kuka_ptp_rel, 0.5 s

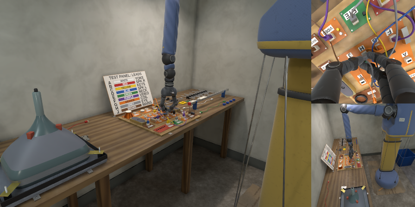R joints 31 99 -115 106 -7 -11 114, 74 -778 785, -1 -4 -100, 90 -45 1, 0, tips 0 -10 174, 15 18 179, -15 -1 173. Torso joints 922. Base. Camera 960 195 1232, -59 -75 -29, -78 62 0

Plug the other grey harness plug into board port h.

PTP_REL {A1 -0.13, A2 -0.16, A3 -0.04, A4 -0.17, A5 0.18, A6 0.05, A7 0.03}
